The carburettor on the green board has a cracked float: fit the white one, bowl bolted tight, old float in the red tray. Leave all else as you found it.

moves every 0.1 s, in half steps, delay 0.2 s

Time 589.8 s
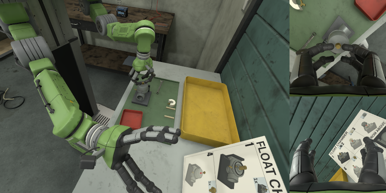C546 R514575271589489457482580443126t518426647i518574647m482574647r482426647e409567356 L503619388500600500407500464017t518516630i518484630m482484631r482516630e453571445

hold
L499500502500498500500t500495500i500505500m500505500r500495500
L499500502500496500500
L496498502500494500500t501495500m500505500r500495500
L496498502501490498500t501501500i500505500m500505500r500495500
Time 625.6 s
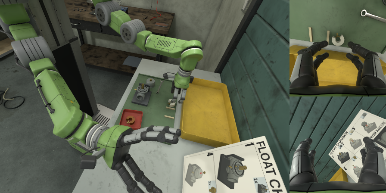C546 R514575270589489457482580443126t518426647i518574647m482574647r482426647e409567356 L549630374499600501509500600050t518533646i518467647m482467647r482533647e488569422

L498498503
hold
hold
hold
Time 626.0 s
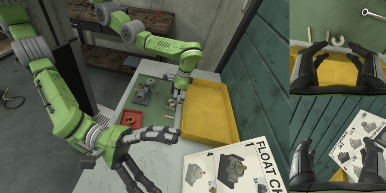C546 R514575270589489457482580443126t518426647i518574647m482574647r482426647e409567356 L549630374500600500510500600050t518533646i518467647m482467647r482533647e488569422

hold
L503518502
L508534503
L506540502
L502534501
L499522504
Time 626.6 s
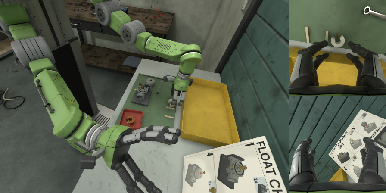C546 R514575270589489457482580443126t518426647i518574647m482574647r482426647e409567356 L550634374500600500510500600050t518533646i518467647m482467647r482533647e489570422

L498512506
L498504509
L497504510
L499504512
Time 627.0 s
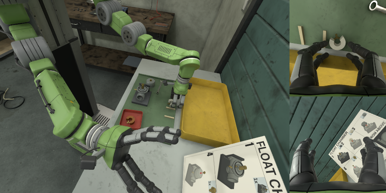C546 R514575270589489457482580443126t518426647i518574647m482574647r482426647e409567356 L550639374500600500510500600050t518533646i518467647m482467647r482533647e489571422

L500504510
L501506508
L500506507
hold
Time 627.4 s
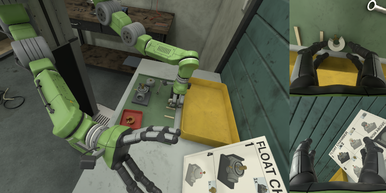C546 R514575270589489457482580443126t518426647i518574647m482574647r482426647e409567356 L550641376500600500509500600050t518533646i518467647m482467647r482533647e489572423

hold
hold
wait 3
Lt500495500i500506500m500506500r500494500
Lt500489500i500511500m500511500r500489500
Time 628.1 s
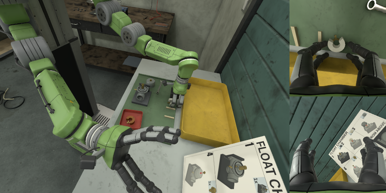C546 R514575270589489457482580443126t518426647i518574647m482574647r482426647e409567356 L550642377500600500509500600050t518533646i518467647m482467647r482533647e489573423

Lt500497500i500505499m500505499r500495499
Lt500494498i500511497m500510497r500490497
Lt500490497i500517495m500514496r500487496
Lt500488497m500513496r500487496
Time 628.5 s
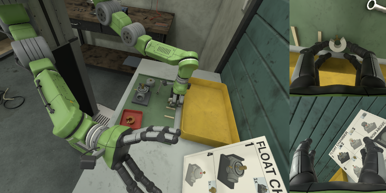C546 R514575270589489457482580443126t518426647i518574647m482574647r482426647e409567356 L550642377500600500509500600041t518528647i518472647m482475646r482525646e489573423

Lt500487496i500518495m500510497r500490497
Lt500486497
Lr500497500
Lm500501500
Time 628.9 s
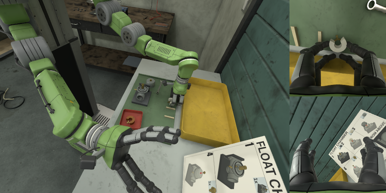C546 R514575270589489457482580443126t518426647i518574647m482574647r482426647e409567356 L550642377500600500509500600038t518527646i518473646m482489642r482511642e489573423

hold
L499488502e502482497
L499468502
L499442502
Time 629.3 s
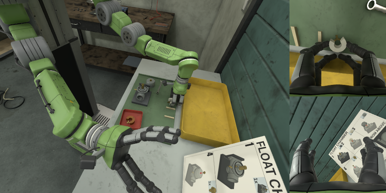C546 R514575270589489457482580443126t518426647i518574647m482574647r482426647e409567356 L550642377500600500509500600038t518526647i518473646m482491642r482509642e489573423

L498422503
L499402502
L496392502
L474402505502506501500
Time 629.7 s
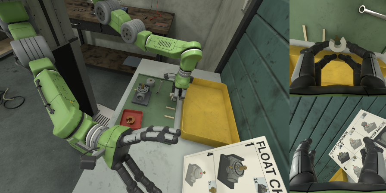C546 R514575270589489457482580443126t518426647i518574647m482574647r482426647e409566356 L550629377500600500509500600038t518526647i518473646m482491642r482509642e488569423

L436428509502514501500
L403460512502522501500
L388482512502524501500
L386496514502524501500
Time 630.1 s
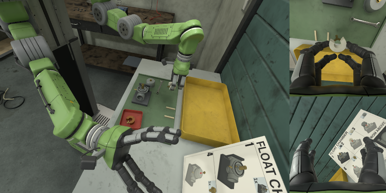C546 R514576270589489457482580443126t518426647i518574647m482574647r482426647e409566356 L542612378501600499516500599038t518526647i518473646m482491642r482509642e484564425

L389500514502524501500
L398500513502522504500
L412502511502520504500
L437508507500516503500
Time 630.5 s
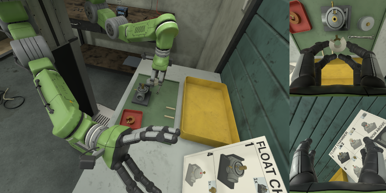C546 R513575270589489457483580443126t518426647i518574647m482574647r482426647e409566356 L520610380502600499532500595038t518526647i518473646m482491642r482509642e468569432

L462518504
L482520504502504501500
hold
hold
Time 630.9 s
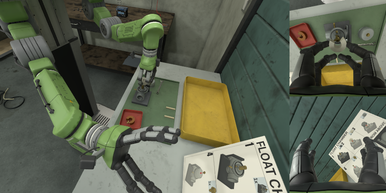C546 R514575271589489457483580443126t518426647i518574647m482574647r482426647e409566356 L509613381501600499540500592038t518526647i518473646m482491642r482509642e460572437

hold
hold
hold
hold
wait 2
